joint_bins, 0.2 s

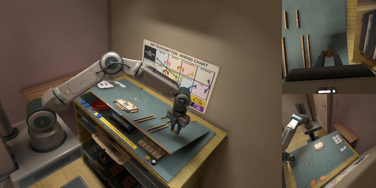R joints 15 54 -38 72 34 64 -57, 581 -368 1000, 3 0 -100, 3 -100 0, 25. Torso joints 592. Base. Camera -74 -739 1700, 59 58 -56, 73 -68 7

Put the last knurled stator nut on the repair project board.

122 96 130 179 132 101 110 50 128 128 128 128
